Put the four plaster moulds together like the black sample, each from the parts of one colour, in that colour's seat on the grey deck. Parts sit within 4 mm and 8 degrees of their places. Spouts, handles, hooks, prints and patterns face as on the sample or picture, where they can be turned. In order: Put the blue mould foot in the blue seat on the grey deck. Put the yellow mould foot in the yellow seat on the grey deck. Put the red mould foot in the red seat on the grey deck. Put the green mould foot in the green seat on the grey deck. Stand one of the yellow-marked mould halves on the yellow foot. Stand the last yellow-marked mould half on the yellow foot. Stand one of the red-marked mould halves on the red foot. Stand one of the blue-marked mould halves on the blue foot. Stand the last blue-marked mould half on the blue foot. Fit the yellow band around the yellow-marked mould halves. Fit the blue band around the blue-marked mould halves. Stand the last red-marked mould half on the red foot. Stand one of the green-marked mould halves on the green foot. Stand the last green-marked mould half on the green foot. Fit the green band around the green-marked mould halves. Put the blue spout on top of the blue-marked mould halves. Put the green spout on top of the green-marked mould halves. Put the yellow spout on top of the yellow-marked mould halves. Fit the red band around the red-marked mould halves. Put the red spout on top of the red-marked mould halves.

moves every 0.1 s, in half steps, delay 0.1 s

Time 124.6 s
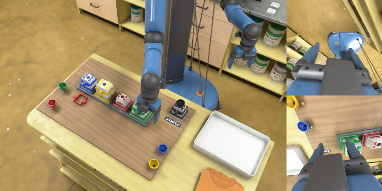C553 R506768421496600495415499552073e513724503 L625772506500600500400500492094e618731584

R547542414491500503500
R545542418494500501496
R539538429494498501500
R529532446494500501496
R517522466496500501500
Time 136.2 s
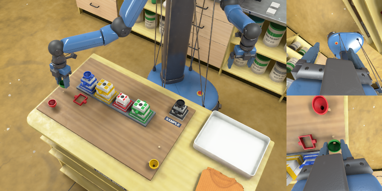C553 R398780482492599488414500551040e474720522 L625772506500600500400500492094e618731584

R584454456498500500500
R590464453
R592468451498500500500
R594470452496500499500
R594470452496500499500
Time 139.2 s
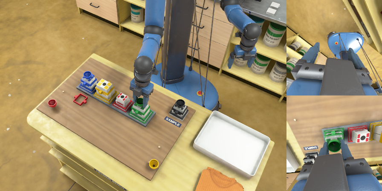C553 R497768443494599489414500551040e513731526 L625772506500600500400500492094e618731584

R500502500
hold
hold
R500502500500500500514
hold
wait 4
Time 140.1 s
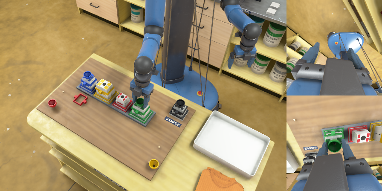C553 R497768443493599489414500551054e513731526 L625772506500600500400500492094e618731584

hold
hold
R500486500
R500472498500500500504
R503460480496496501500
R506456458491490503500
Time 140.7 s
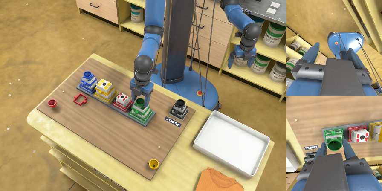C553 R497765443493599489414500551054e513731525 L625772506500600500400500492094e618731584

R511476429487484504500
R514504405485478506500
R518524397483476506500
R519534400481478505500
R519536400481478505500
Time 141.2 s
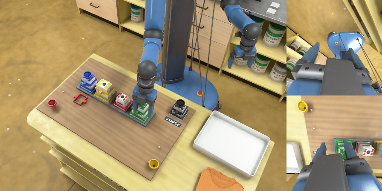C553 R500762423492597476407502536058e512728513 L625772506500600500400500492094e618731584

R521538402481478505500
R521538402479480503500
R521538402479480503500
R523538404481480505500
R522538408483480506500
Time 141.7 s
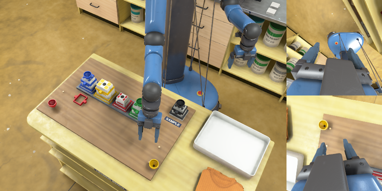C553 R506772395495591458401503516058e513722500 L625772506500600500400500492094e618731584

R520532422483482504500
R516524438486486502500
R510514459491492503500
R505506479496496501500
R501504492
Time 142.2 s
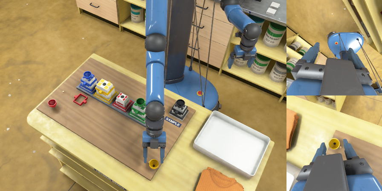C553 R511780376499585447400500502058e514714485 L625772506500600500400500492094e618731584

hold
hold
R500504498498500500500
R502510498
R502516498
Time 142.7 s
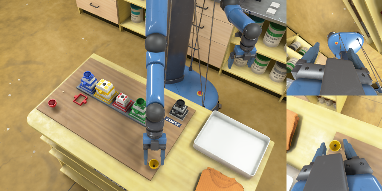C553 R511781374499584445400500501058e514713484 L625772506500600500400500492094e618731584

R500522500
R500524500
R500522500500498500476
R500516500
R498510502
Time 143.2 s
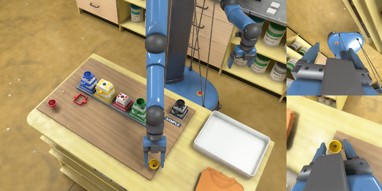C553 R512787374500584445400500501058e514710482 L625772506500600500400500492094e618731584

hold
R500500500
hold
hold
R500500500500500500493
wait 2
R500488500500500500505
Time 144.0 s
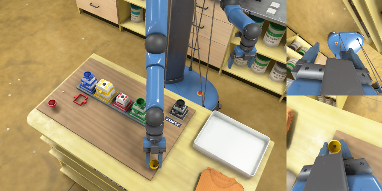C553 R512788374500584445400500500040e514710481 L625772506500600500400500492094e618731584

R500476502
R492462513
R483452532
R470450554
R459456571
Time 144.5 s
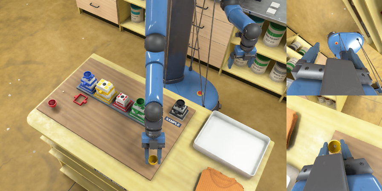C553 R510780377500584445400500500040e513715488 L625772506500600500400500492094e618731584

R453464580500498500500
R451470586
R450474588500498498500
R449476585
R449480585498498500500
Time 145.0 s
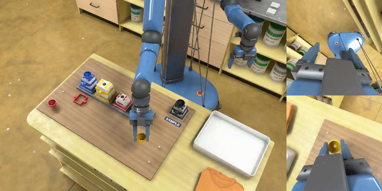C553 R497770399501584445400501499040e510727510 L625772506500600500400500492094e618731584

R448482587
R446482587
R446480587
R446482587
R446482587498500502500
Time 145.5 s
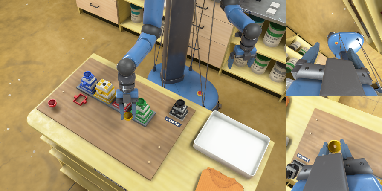C553 R482764423502583444400501498040e510731529 L625772506500600500400500492094e618731584

R446482587
R446484587500502500500
R446486587500502500500
R447488585
R446492587502502500500
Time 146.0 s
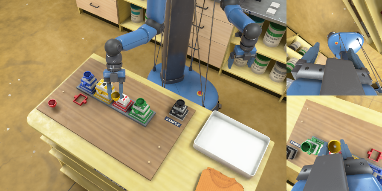C553 R467760447501582443400500499040e515732540 L625772506500600500400500492094e618731584

R449498585
R457508572504502501500
R465514557
R476512541504500501500
R484510524
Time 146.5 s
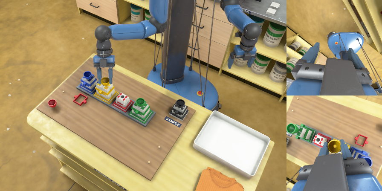C553 R454760468500583444400500500040e519732543 L625772506500600500400500492094e618731584

R492504511
hold
R500500500
hold
hold
R500504498500502500500
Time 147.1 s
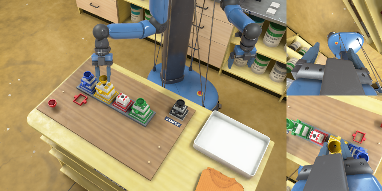C553 R452761471500584445400500500040e519732542 L625772506500600500400500492094e618731584

R500510498
R500516500
R500518500
R500514500
R500508500
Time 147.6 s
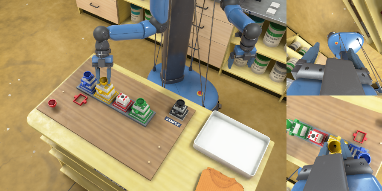C553 R452764471500584445400500500040e519732543 L625772506500600500400500492094e618731584

hold
R500500500500500498500
hold
hold
R500500502500500500514
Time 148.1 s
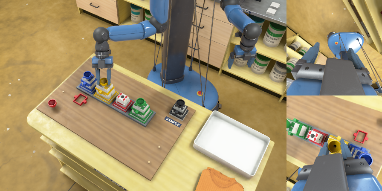C553 R452765471500584445400501501040e519732543 L625772506500600500400500492094e618731584

hold
R500500500
hold
hold
hold
R500486500
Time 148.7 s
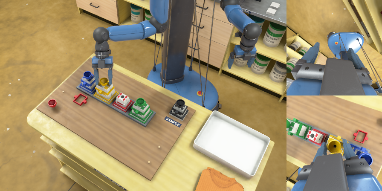C553 R452765471500584445400501501054e519732543 L625772506500600500400500492094e618731584

R498470500500498500510
R484454496503492505500
R469448491509482507500
R444466483516468513500
R425494476522458515500
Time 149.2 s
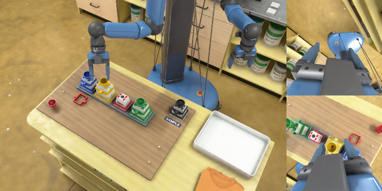C553 R447755469502586450401496490064e513732539 L625772506500600500400500492094e618731584

R423522474524452518500
R429542475526452518500
R438560480526452518500
R446572486526452518500
R455580493526452516500
